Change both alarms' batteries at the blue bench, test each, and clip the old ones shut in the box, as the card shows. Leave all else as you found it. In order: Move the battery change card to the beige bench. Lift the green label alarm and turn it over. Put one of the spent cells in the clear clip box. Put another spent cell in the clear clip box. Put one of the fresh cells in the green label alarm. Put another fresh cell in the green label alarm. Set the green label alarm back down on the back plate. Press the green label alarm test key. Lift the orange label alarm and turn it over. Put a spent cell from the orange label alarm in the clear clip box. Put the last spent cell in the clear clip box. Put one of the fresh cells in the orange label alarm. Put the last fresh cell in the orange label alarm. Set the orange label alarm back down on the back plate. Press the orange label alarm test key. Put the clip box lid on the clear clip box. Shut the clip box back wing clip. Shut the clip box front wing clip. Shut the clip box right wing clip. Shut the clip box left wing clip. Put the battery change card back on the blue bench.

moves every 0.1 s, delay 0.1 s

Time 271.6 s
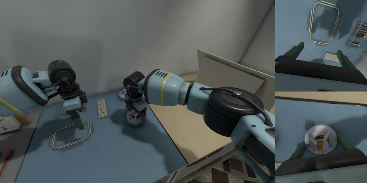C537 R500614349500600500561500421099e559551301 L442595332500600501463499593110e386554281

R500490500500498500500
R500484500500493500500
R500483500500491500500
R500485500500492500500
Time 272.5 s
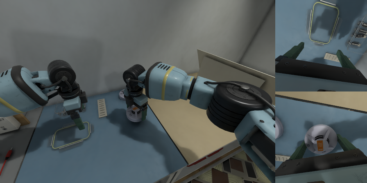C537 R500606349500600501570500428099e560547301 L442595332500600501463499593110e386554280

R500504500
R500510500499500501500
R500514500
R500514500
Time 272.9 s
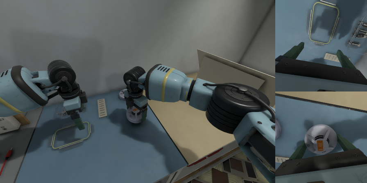C537 R500609349500600500570500428099e560548301 L442595332500600501463499593110e386554280

R500513500500499500500
R500511500500499500511
R500506500
hold
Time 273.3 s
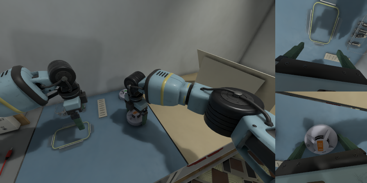C537 R500614349500600499570500429110e560551301 L442595332500600501463499593110e386554280

hold
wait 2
R500495500
R501488500
R502482499
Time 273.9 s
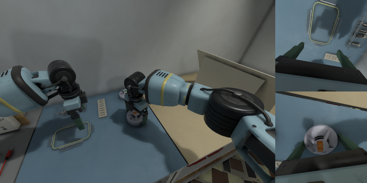C537 R500614349500600500570500429110e560551301 L442595332500600501463499593110e386554280

R504481496
R506490493
R508501491
R506508493
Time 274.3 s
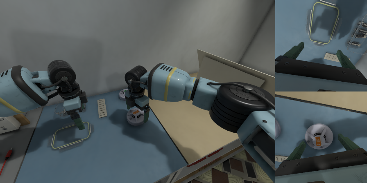C537 R502607347500600500570500429110e564547301 L442595332500600501463499593110e386554280

R503510497
R500507500
hold
hold
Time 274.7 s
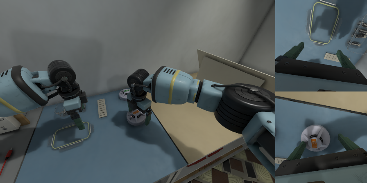C537 R503610345499600500570501429110e567548301 L442595332500600501463499593110e386554280

hold
hold
hold
hold
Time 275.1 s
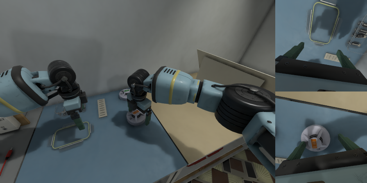C537 R503610346499600501570501429110e567548301 L442595332500600501463499593110e386554280

hold
hold
hold
R501506499
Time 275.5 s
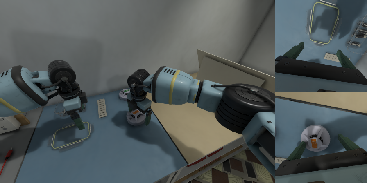C537 R503610346499600501570501429110e567548301 L442595332500600501463499593110e386554280

R501508499
hold
hold
hold
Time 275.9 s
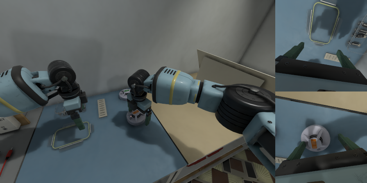C537 R503610346498600501570502429110e567549301 L442595332500600501463499593110e386554281

hold
hold
R501498499 L499510499499499500500
R502487499 L499521497
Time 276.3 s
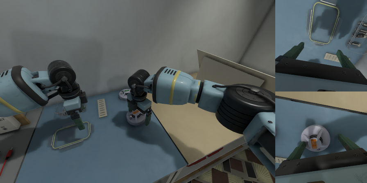C537 R503610346498600502570503429110e567549301 L442595332500600501463499593110e386554281

R507474498498495498500 L498530495
R514466495499489499500 L498534494
R520469492500485500500 L499530496
R523475491500482500500 L500524499
